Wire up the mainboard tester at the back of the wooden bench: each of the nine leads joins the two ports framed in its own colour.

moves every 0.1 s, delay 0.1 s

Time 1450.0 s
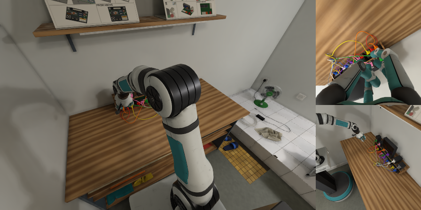C543 R443641404482591538461458582032t500528600i521493647m513518647r487518647l479493647e508538307

Rt500455545i499500500m499500500r500499500l500500499
Rt500452542i503499500m502503500r498503500l496499500
Rt500462524i508497500m505507500r495507500l492498500
Rt500472509i511496500m507509500r494509500l490497500
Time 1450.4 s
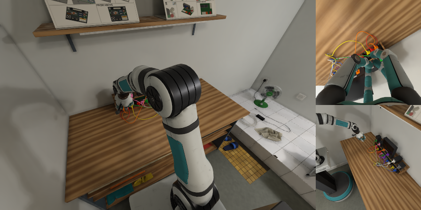C543 R443641404482591538461458582016t500494639i520494647m512517647r487517647l480493646e508538307

Rt500481504i512496500m507509500r493510500l489496500
Rt500483502i512496500m507510500r493510500l489496500
Rt500487499i511496500m507510500r493510500l488496500
Rt500489499i511496500m507510500r493510500l488496500
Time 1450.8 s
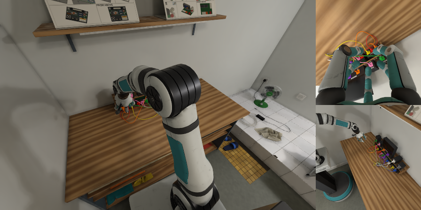C543 R443641404482591538461458582052t500465648i533489647m520527647r480527646l468489646e508538307

Rt500489499i511496500m507510500r493510500l488496500
Rt500489500i512497500m507510500r493510500l488496500
Rt500489500i512497500m507510500r493510500l489496500
Rt500489500i512496500m507510500r493510500l489496500
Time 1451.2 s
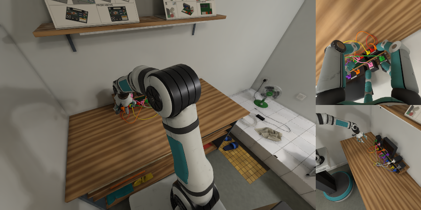C543 R443641404482591538461458582080t500451647i545485647m528539647r472539647l454485647e508538307

Rt500489500i512496500m507510500r493510500l489497500
Rt500488500i511496500m507510500r493510500l488497500
Rt500488500i511496500m507510500r493510500l488497500
Rt500488500i511496500m507510500r493510500l488496500
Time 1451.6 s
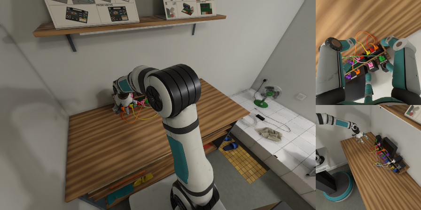C543 R443641404482591538461458582105t500439647i558481647m535549647r465549647l443481647e508538307

Rt500489500i512496500m507509500r493510500l489496500
Rt500489500i512496500m507509500r493509500l489496500
Rt500490500i511497500m507509500r493509500l489496500
Rt500489500i511497500m507509500r494508500l490497500
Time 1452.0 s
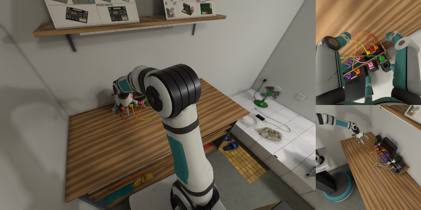C543 R443641404482591538461458582134t500425647i571477647m544561647r456561647l429477647e508538307

Rt500492500i509497500m505507500r495507500l492497500
Rm504505500r496505500l494498500
Rt500497500i502499500
hold
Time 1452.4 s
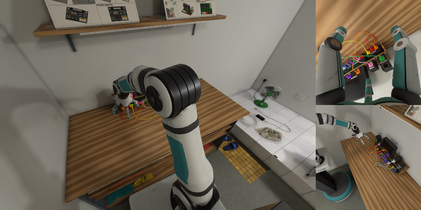C543 R443641404482591538461458582158t500411647i586472647m552572647r448572647l415472647e508538307

hold
hold
hold
hold
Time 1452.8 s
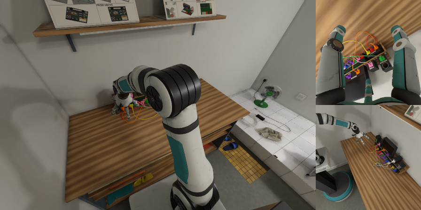C543 R443641404482591538461458582158t500410647i586472647m553573647r447573647l414472647e508538307

hold
hold
hold
hold
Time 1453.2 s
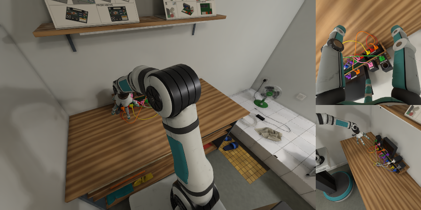C543 R443641404482591538461458582158t500410647i586472647m553573647r447573647l414472647e508538307

done
